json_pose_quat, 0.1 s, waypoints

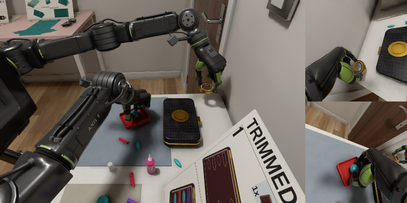R 461 145 28, 0 0 -100, 30 95 0, 13, tips 17 24 107, 18 62 108, 6 44 67, -10 41 60, -22 40 54. L 704 241 87, 1 0 -100, -78 63 -1, 28, tips 14 -17 124, 15 -76 125, 7 -46 63, -10 -43 56, -22 -42 51. Base. Camera 604 -295 475, -13 74 -66, 99 13 -5
{"right": {"position": [0.461, 0.145, 0.028], "rotation": [0.002, 0.151, 0.989, -0.001], "gripper": 0.013, "thumb": [0.017, 0.024, 0.107], "index": [0.018, 0.062, 0.108], "middle": [0.006, 0.044, 0.067], "ring": [-0.010, 0.041, 0.060], "little": [-0.022, 0.040, 0.054]}, "left": {"position": [0.704, 0.241, 0.087], "rotation": [0.005, -0.430, 0.903, -0.005], "gripper": 0.028, "thumb": [0.014, -0.017, 0.124], "index": [0.015, -0.076, 0.125], "middle": [0.007, -0.046, 0.063], "ring": [-0.010, -0.043, 0.056], "little": [-0.022, -0.042, 0.051]}, "base": [0.000, 0.000, 0.000]}

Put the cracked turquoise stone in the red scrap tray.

{"right": {"position": [0.462, 0.148, 0.021], "gripper": 0.011, "thumb": [0.017, 0.025, 0.106], "index": [0.019, 0.058, 0.106], "ring": [-0.010, 0.042, 0.059], "little": [-0.021, 0.041, 0.053]}, "left": {"rotation": [0.002, -0.431, 0.902, -0.002], "gripper": 0.014, "thumb": [0.015, -0.030, 0.122], "index": [0.016, -0.064, 0.123], "ring": [-0.010, -0.042, 0.056], "little": [-0.021, -0.041, 0.052]}}
